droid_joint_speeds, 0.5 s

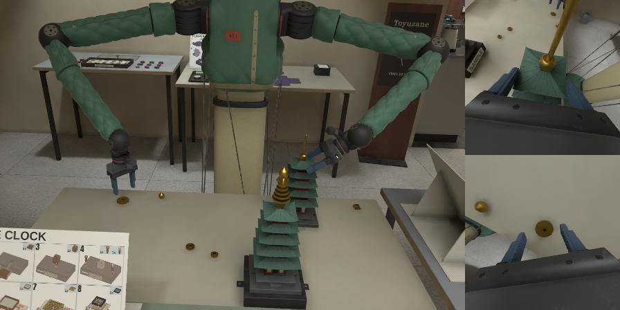R joints 72 73 -121 116 59 -51 6, 489 -459 75, 0 0 -100, 76 -65 0, 68. L joints 67 73 -105 119 131 -34 -88, 534 256 237, -2 -81 -59, -100 3 0, 92. Torso joints 841. Base. Camera 1816 -13 889, -90 -1 -44, -2 100 3

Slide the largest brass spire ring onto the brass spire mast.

[-0.09, 0.00, -0.01, -0.08, -0.04, 0.11, -0.03, 0.38, 0.00, 0.00, 0.00, 0.00, 0.00, 0.00, 0.00, 0.21, 0.000, 0.000, 0.000, 0.000]
